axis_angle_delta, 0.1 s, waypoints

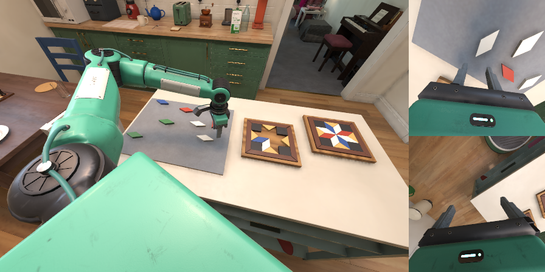R 458 -460 309, 0 0 -100, 0 100 0, 110. L 520 287 72, 0 0 -100, 65 76 0, 44. Base. Head 38 49. Camera 116 47 583, 51 40 -76, 61 -79 0

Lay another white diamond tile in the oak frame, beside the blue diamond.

right position: 0.0 0.0 0.0; rotation: -0.81 -0.57 -0.11 0.1
left position: -1.9 3.0 -0.8; rotation: 0.17 0.59 -0.79 0.6
base: 0.0 -0.1 0.0
head: -0.8 -0.1
